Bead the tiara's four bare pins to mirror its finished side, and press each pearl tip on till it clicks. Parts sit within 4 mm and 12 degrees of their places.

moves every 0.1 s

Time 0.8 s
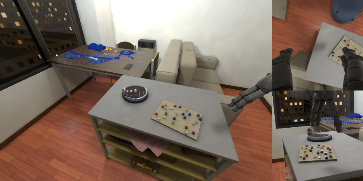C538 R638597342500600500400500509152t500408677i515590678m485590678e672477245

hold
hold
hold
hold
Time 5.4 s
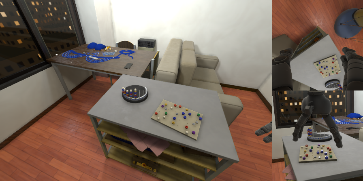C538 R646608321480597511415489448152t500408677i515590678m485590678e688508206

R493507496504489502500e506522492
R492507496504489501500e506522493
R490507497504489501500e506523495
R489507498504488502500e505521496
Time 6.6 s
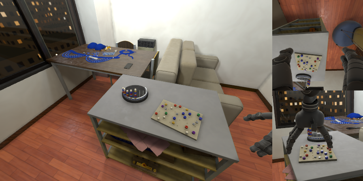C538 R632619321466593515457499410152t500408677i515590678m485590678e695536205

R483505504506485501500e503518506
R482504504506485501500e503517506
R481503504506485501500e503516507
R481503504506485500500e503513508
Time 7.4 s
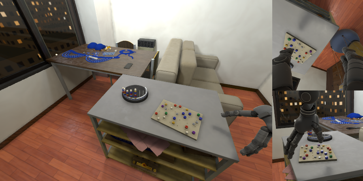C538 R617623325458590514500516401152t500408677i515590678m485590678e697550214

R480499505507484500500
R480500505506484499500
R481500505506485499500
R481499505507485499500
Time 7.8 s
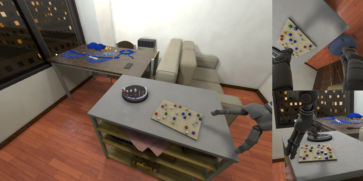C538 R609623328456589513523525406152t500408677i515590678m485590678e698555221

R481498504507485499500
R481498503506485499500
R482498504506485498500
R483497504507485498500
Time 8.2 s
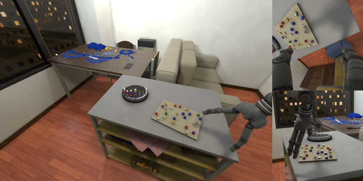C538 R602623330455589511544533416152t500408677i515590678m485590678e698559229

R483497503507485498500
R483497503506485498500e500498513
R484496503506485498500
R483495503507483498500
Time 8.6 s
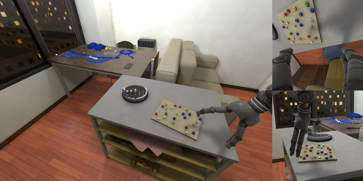C538 R595622331455589509561539431152t500408677i515590678m485590678e698560237

R484496503506484497500e498491514
R487496502506486497500e499487511
R486494502507485497500e499488513
R484493502507483496500e498490518
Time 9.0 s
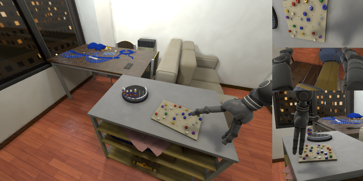C538 R590622332456590508575541449152t500408677i515590678m485590678e697558243

R486496502506485497500e498493514
R489496501505487497500e498493511
R491495500505487497500e498492510
R491495500505487497500e498494510
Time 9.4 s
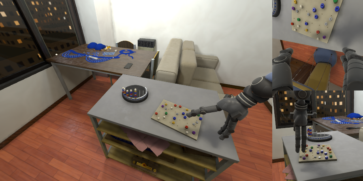C538 R586620333459591506585541468152t500408677i515590678m485590678e696553250

R491495501505488497500e497493510
R491496500504489497500e498490509
R492495500504489497500e497491509
R493495500504489497500e498493508
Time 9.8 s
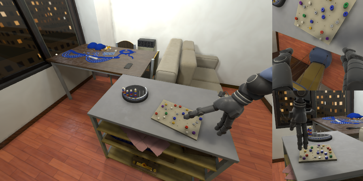C538 R583618333462592506591539485152t500408677i515590678m485590678e695549256

R494496500504490497500e497492507
R495496500504491497500e498493505
R495495500504491497500e498494505
R496496499503491497500e498493505
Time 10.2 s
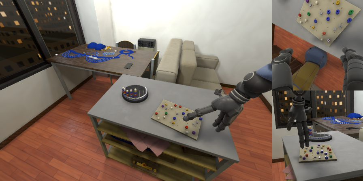C538 R581617333465593506594535500152t500408677i515590678m485590678e694545260

R496496500503491497500e498492505
R496496500503492497500e498491504
R496496499503492497500e497491504
R497496499502493497500e500495503
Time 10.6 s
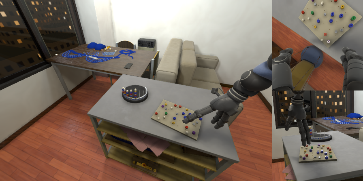C538 R580616333468595505594531514152t500408677i515590678m485590678e692541263

R497496499502493498500e498494502
R497497499502494498500
R498496499502495498500
R498497499502495498500e498496501
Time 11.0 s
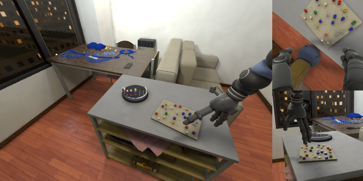C538 R580615333470595505593528522152t500408677i515590678m485590678e691538265

R498497500501495498500
R499497500501495498500
R499497499501496498500e500495499
R499497499501497498500
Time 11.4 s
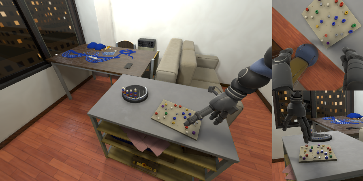C538 R580615333472596505592525529152t500408677i515590678m485590678e690535267

R498497499501497499500
R498498499501498499500
R499498499501498499500
hold
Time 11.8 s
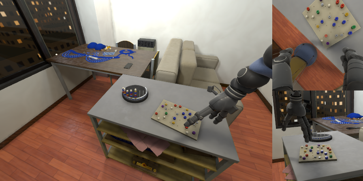C538 R580614334473596505592524533152t500408677i515590678m485590678e690534268

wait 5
R498498499
R498497498
hold
hold
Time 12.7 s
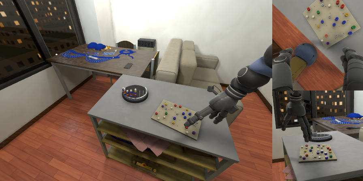C538 R580614333473596505592524532152t500408677i515590678m485590678e690534268

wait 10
R498502503t500506500i500494500m500494500
R498506506t500512500i500488500m500488500
R498508507t500511500i500489500m500489500e498500503
R497508507t500510499i500490499m500490499e499501503
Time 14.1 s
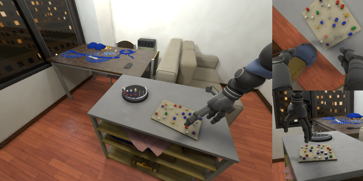C538 R579616336474596505592524532138t500419677i515579679m485579679e689534270

R497507507t500507499i500490499m500490499
R498508507t500506500i500489500m500489500
R498508508t500506500i500488500m500488500
R497508507t500507500i500487500m500488500
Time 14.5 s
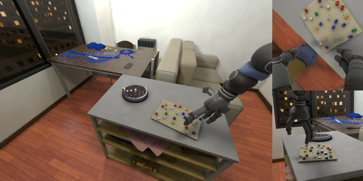C538 R579620339473596505592524532117t500427677i515567678m485567678e688535273

R497508507t500508500i500488500m500488500
R498508507501500499500t500508500i500488500m500488500
R498509507500500497500t500508500i500488500m500488500
R497509506499500494500t500509500i500488496m500488496
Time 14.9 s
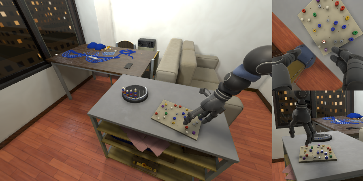C538 R578624342475597505592522533093t500437677i515552678m485552678e687535277

R496508506499500493500t500509500i500488490m500488490e487489524
R496508506499500492500t500510500i500487483m500487484e487484524
R497509505499500492500t500509500i500489486m500488486e485483524
R498509505499500492500t500511494i500489492m500489492e485486524
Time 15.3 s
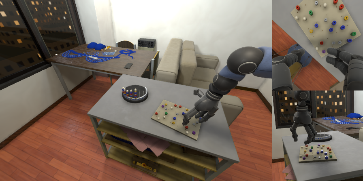C538 R578629345486599503594513532064t500448677i515535663m485535663e681529289

R497509505499500493500t500512489i500490498m500490497e484487523
R497510505499500493500t500512485i500488499m500489499e482487524
R497510504499499492500t500512487i500494499m500494499e481485525
R497510503499499493500t500510492i500495500m500495500e480485523
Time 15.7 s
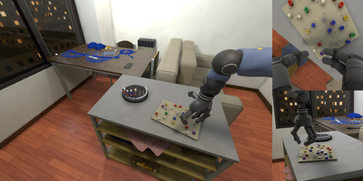C538 R577634347496600501594503533037t500464662i515523660m485523660e672522300

R498510503499500495500t500508497i500497500m500496500e487492516
R499511502t500506499m500497500e495496507
R500511502t500505500e497497503
R499510501t500507500e499499502
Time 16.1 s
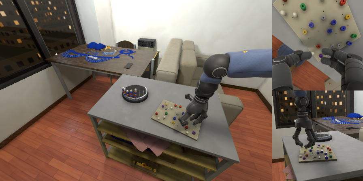C538 R577639348500600499595500533025t500473658i515520660m485520660e668518305

R498510501e500502502
R498511501t500501500i500499500m500499500e502506502
R499511500t500501499i500498499m500498499e502508502
R499510499i500499500m500499500e503508501
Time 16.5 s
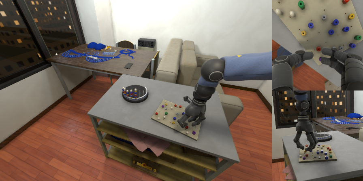C538 R577644349500600499595500533020t500477658i515519660m485519660e667520307

R499506499t500503499i500498499m500498499
R499502499t500502501i500501501m500501501
Rt500501501
R499499499
Rm500501500
hold
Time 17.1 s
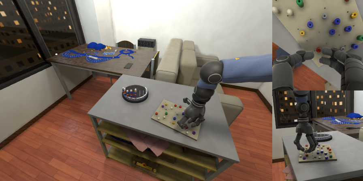C538 R577646349500600500595500533018t500479659i515520660m485520660e667521307

hold
R500500499501500500500
R501503498
R502507497
R501509497
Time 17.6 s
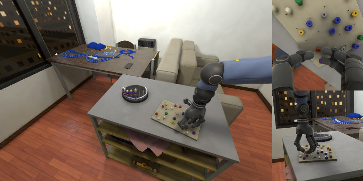C538 R578648349500600500594500533019t500479659i515520660m485520660e667522307

R500511498
R499511499
R499507500
R499502500
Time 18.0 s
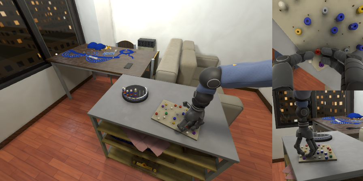C538 R578653348500600500594500533019t500479659i515520660m485520660e667525308

hold
hold
hold
Rt500505500i500495500m500495500
hold
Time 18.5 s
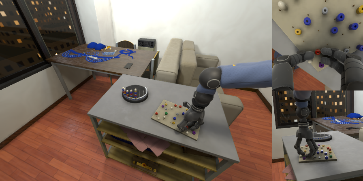C538 R578653349500600500595500533014t500481659i515518661m485518660e668525308

Rt500505500i500494500m500495500
Rt500504500i500496500m500495500
Rt500500499i500499499m500499499
Rt500501498i500497498m500499499
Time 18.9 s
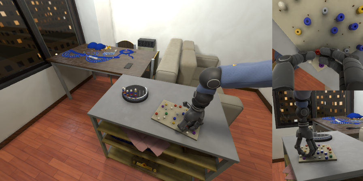C538 R578653349500600500595500533009t500483659i515516661m485514660e668525308

Rt500503497i500496497m500499498
hold
Rt500504498i500495498m500497499
hold
hold
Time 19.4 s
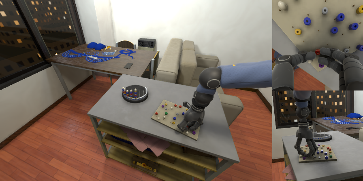C538 R578653348500600500595500533007t500484658i515515660m485511658e668525308

R499493499t500504498
R498486500i500494498
R496476504500501500500e498485496
R491468510500502500500
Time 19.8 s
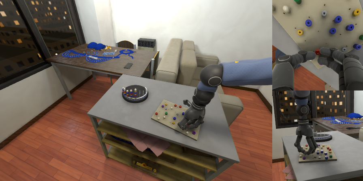C538 R577648349500600501595500532007t500484658i515515661m485511658e667522307

R483466521500504500500
R475470532500505500500
R470479540500506500500
R468487543500507500500e465490533
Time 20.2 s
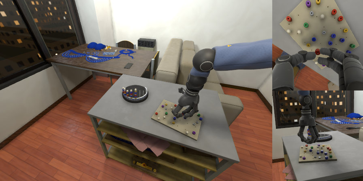C538 R569636362500600500597500526007t500484658i515515661m485511658e658514315

R467491544500508500500
R467491544501509500500
R468492543501509500500
R468492543501509500500
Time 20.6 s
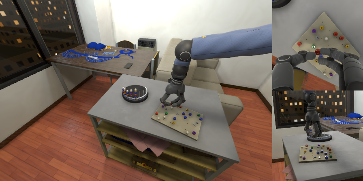C538 R555633381500600500599500513007t500484658i515515661m485511658e642511329

R467492544501509500500e463498527
R467492544501509500500
R467491543501509500500
R467491543501509500500e459500524
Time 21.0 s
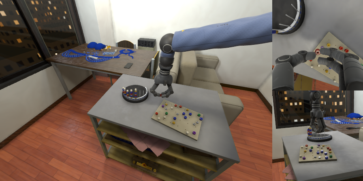C538 R542630400500600499600500499007t500484658i515515661m485511658e625511340

R468492543501508500500e453488520
R468492543501507500500e450489519
R468493542502506500500e454497518
R471496539502504500500e459507518
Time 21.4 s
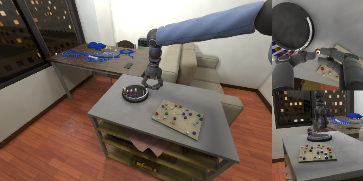C538 R529627418500600499599500489007t500484658i515515661m485511658e605507349

R478500531501503500500e467510515
R485505520
R493504508
R498501501i500493496m500499500
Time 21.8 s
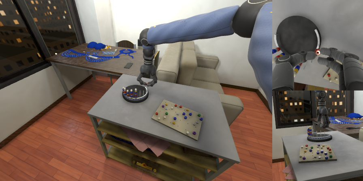C538 R522629428500600499599499486007t500484658i515515661m485511658e594510353

hold
R499499499501500500500
hold
hold
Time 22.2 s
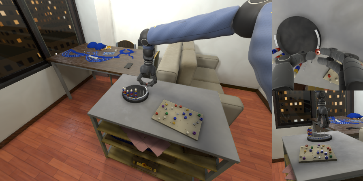C538 R522629428500600500599500486006t500484658i515515661m485510658e594510353

hold
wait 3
R502505500
R504510502
R503512501
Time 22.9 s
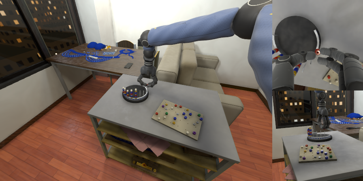C538 R523631429500600500599500486006t500484658i515515661m485510658e595511353

R500510500
R499509499
R499509499
R499514499
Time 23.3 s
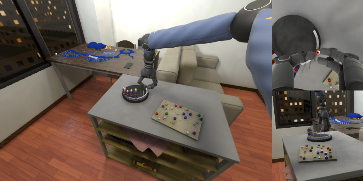C538 R523636429500600500599500486006t500484658i515515661m485510658e595514354

R499520499
R499522499
R499519499
R499510499
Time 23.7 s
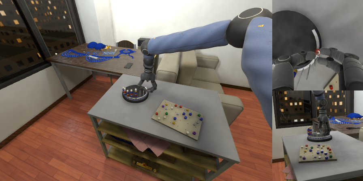C538 R523645429500600500599500486006t500484658i515515661m485510658e595520356

hold
hold
hold
hold
R500500499t500503499i500495497
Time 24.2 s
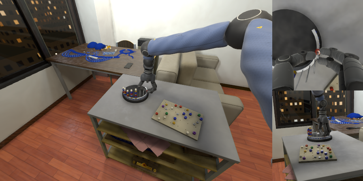C538 R523646429500600500599500486006t500484658i515515661m485510658e595520356

Rt500501500i500498499
R499499499t500499500i500501500m500501500
R499496499t500498500i500503500m500502500
R499489499t500496499i500504500m500504500
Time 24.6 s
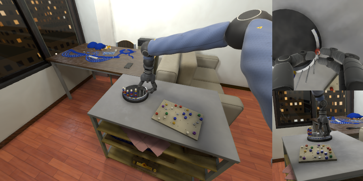C538 R523646429500600500599500486008t500482659i515516661m485510658e595520356

R499481499m500504500
R501468497t500498500m500505501
R504461493m500505502
R515465481500502500500
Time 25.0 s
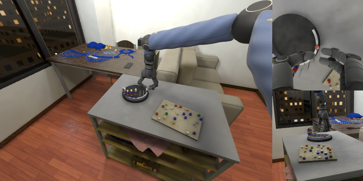C538 R524634428500600501599500486016t500479658i515519661m485516659e597513353

R527479468500504500500t500501500i500499499e536485482
R535493461500506500500
R536500459499507500500m500501500
R535503459499508500500
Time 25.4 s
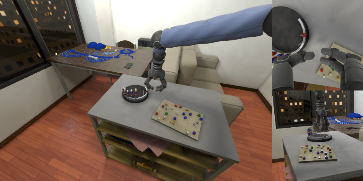C538 R537629413500600501598500478015t500480658i515518660m485518660e615508345

R535503459499509500500
R535504459499510500500
R535504459499510500500e541504475
R535503459499510500500
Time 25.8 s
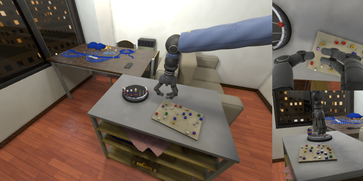C538 R552631396500600501594500465016t500480658i515518660m485518660e634510334

R535503459499510500500
R536503459499510500500
R535503459499510500500
R535503459499509499500e536506467
